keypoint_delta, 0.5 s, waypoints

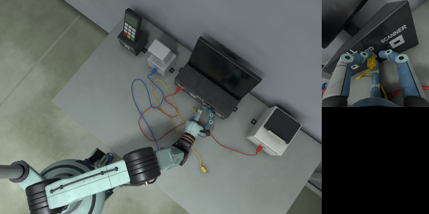R 188 1158 186, 53 16 83, 24 91 -33, 19, tips 0 -18 145, 15 9 146, -15 9 146. Base. Camera 1199, -2 99 17, 100 2 0

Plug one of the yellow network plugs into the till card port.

R499480498487522510503551476t500488502i507503500m487505501 B500500500
